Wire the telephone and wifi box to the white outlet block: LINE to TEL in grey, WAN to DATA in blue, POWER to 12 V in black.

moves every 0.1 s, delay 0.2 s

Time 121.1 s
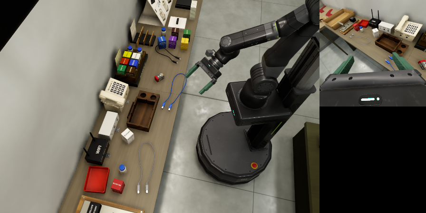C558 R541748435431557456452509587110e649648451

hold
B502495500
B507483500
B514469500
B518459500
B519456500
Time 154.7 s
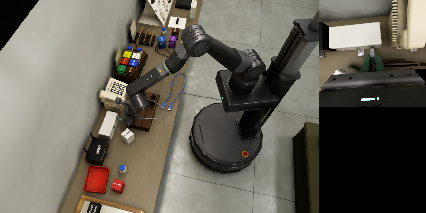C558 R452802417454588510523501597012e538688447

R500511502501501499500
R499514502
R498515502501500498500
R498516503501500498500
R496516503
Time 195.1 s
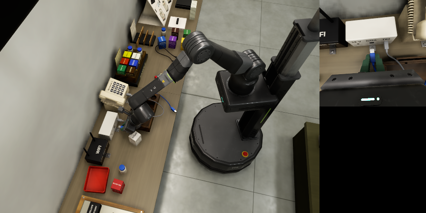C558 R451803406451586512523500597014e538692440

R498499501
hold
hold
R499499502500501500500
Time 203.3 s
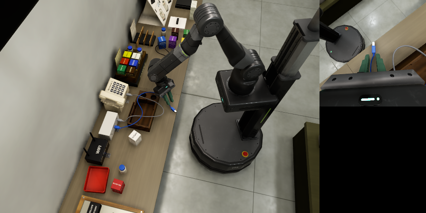C558 R517801444533588466428500431018e550672460

R502501499498500502500
R504502497496501505500
R507504496494502507500
R509505495493502508500
R509506494492503509500
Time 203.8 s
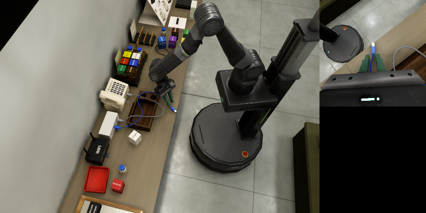C558 R517802443528588462427494432018e552671461

R509505494493503508500
R507505496495502506500
R505506497496501504500
R503507498
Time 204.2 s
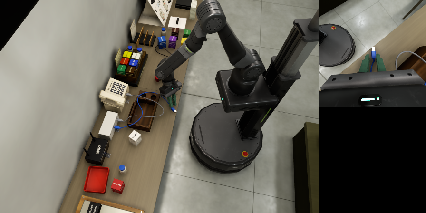C558 R521805441516586452426478436018e553670463

R501506499499500501500
R501503500
hold
hold
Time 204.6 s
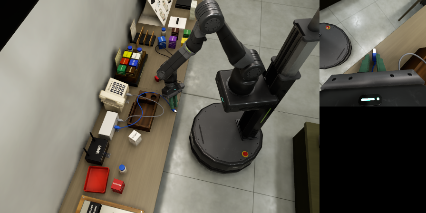C558 R522807440513585449427474437018e551671464

R500502499
R499502498
R497502497
R497503496
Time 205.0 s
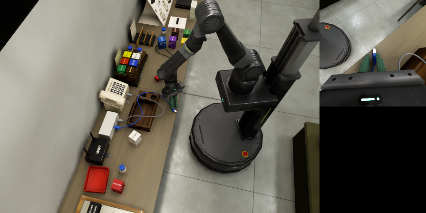C558 R522807440513585449427474437018e551671463

R497504496
R498504497
R499504498
R499502498
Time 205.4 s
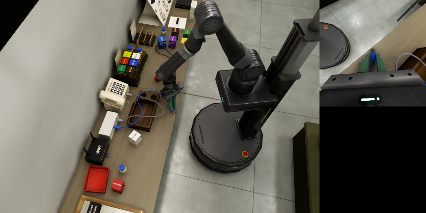C558 R520808438513585449427473437018e550672463

hold
hold
hold
R501499500500500500497
